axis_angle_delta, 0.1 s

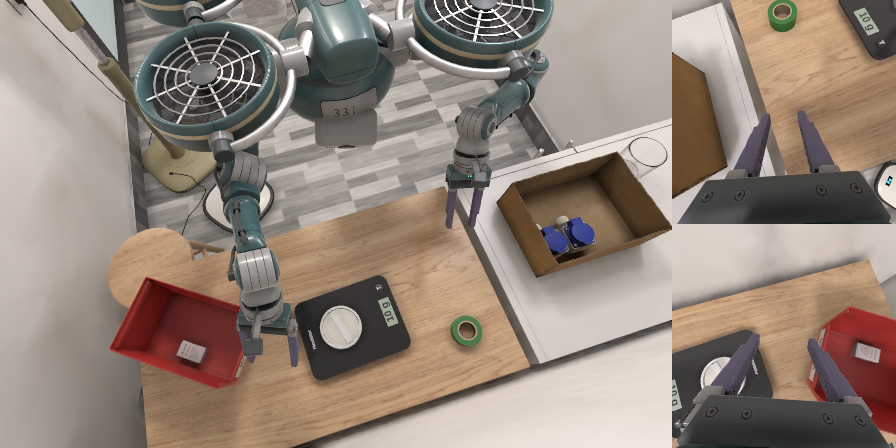R 573 -292 117, 46 -19 -87, -37 -93 0, 71. L 410 172 60, 51 -14 -85, -26 -97 0, 40. Camera 651 -150 838, -38 6 -92, 29 96 -6

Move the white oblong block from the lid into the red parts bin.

done
